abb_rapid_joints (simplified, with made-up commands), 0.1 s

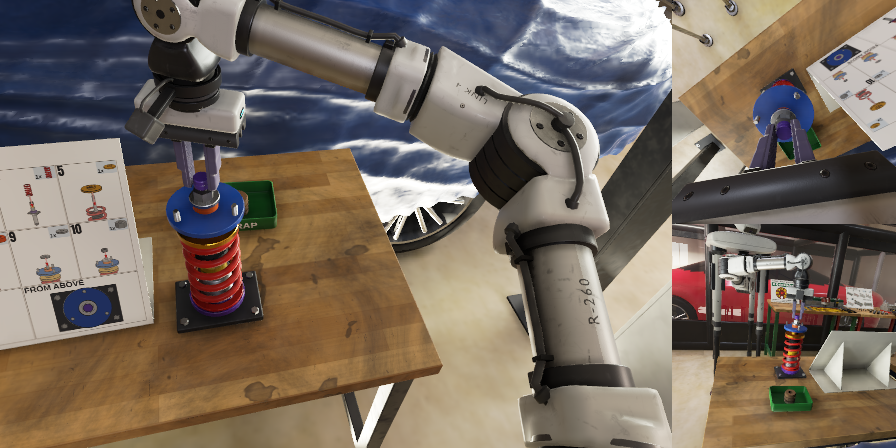R joints 30 105 -83 82 105 -98 82, 795 123 1028, 0 1 -100, 47 88 1, 20. Torso joints 608. Camera 321 185 1446, 60 -34 -73, -40 -91 10
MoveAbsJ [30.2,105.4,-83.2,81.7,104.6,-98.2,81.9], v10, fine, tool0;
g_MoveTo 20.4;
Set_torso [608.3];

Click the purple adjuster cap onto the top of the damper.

MoveAbsJ [30.2,105.4,-83.0,81.6,104.7,-98.5,81.9], v10, fine, tool0;
g_MoveTo 48.4;
